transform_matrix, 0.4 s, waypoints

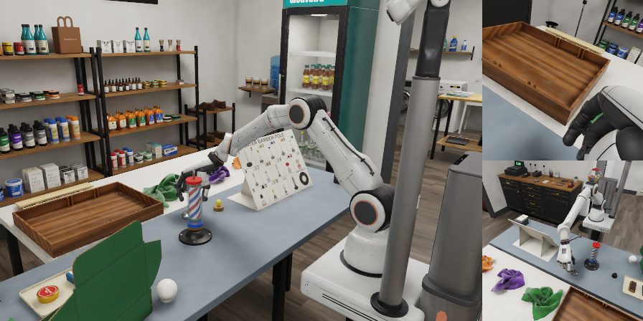R 798 64 63, -9 34 -94, 97 23 -1, 37, tips 22 27 165, 22 107 167, 9 62 106, -14 57 93, -31 56 85. Base. Camera -293 992 714, 63 -71 -32, -75 -66 1
matrix: -0.215 0.972 -0.089 0.798 0.911 0.233 0.341 0.064 0.352 -0.008 -0.936 0.063; gripper: 0.037; thumb: 0.022 0.027 0.165; index: 0.022 0.107 0.167; middle: 0.009 0.062 0.106; ring: -0.014 0.057 0.093; little: -0.031 0.056 0.085
base: 0.000 0.000 0.000

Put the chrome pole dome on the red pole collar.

matrix: -0.215 0.973 -0.090 0.793 0.911 0.232 0.341 0.079 0.353 -0.009 -0.936 0.012; thumb: 0.022 0.026 0.165; index: 0.022 0.106 0.167; little: -0.030 0.056 0.085
